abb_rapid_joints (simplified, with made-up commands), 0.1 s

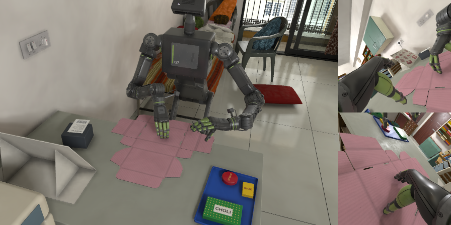R joints 29 13 -43 111 19 -84 20, 450 4 802, 3 2 -100, 85 52 3, 94, tips 15 -8 124, 21 101 125, 4 101 125, -12 102 122, -28 100 105. L joints 27 43 -17 84 122 -52 -71, 553 213 912, 38 -65 -66, -37 55 -75, 96, tips 15 12 123, 21 -105 124, 4 -106 125, -13 -107 122, -28 -104 102. Torso joints 368. Base. Camera 1591 382 1703, -80 -25 -55, -31 95 3
T_ROB_R: MoveAbsJ [28.9,12.6,-43.2,110.9,18.8,-84.3,20.3], v10, fine, tool0;
T_ROB_R: g_MoveTo 93.6;
T_ROB_R: Set_thumb [14.7,-7.5,124.4];
T_ROB_R: Set_index [20.9,100.7,125.5];
T_ROB_R: Set_middle [4.3,101.4,125.2];
T_ROB_R: Set_ring [-12.4,101.8,121.6];
T_ROB_R: Set_little [-27.7,100.1,104.6];
T_ROB_L: MoveAbsJ [26.7,42.9,-16.8,84.2,122.2,-52.1,-71.0], v10, fine, tool0;
T_ROB_L: g_MoveTo 96.0;
T_ROB_L: Set_thumb [15.0,12.3,123.0];
T_ROB_L: Set_index [21.0,-105.2,124.0];
T_ROB_L: Set_middle [3.7,-106.1,125.0];
T_ROB_L: Set_ring [-12.5,-106.9,121.5];
T_ROB_L: Set_little [-28.1,-104.4,102.2];
Set_torso [367.7];
Set_base [0.0,0.0,0.0];

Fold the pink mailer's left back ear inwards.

T_ROB_R: MoveAbsJ [28.3,12.9,-43.6,110.3,18.4,-82.9,20.5], v80, fine, tool0;
T_ROB_R: Set_thumb [14.3,-7.7,124.4];
T_ROB_R: Set_index [21.0,101.2,125.4];
T_ROB_R: Set_middle [4.3,101.9,125.2];
T_ROB_R: Set_ring [-12.4,101.6,121.7];
T_ROB_R: Set_little [-27.2,101.0,104.1];
T_ROB_L: MoveAbsJ [28.1,40.5,-15.5,80.2,124.8,-57.1,-76.5], v200, fine, tool0;
T_ROB_L: Set_thumb [15.0,12.0,123.1];
T_ROB_L: Set_index [21.1,-105.6,124.2];
T_ROB_L: Set_middle [3.7,-106.2,125.0];
Set_base [-0.1,-0.1,0.0];
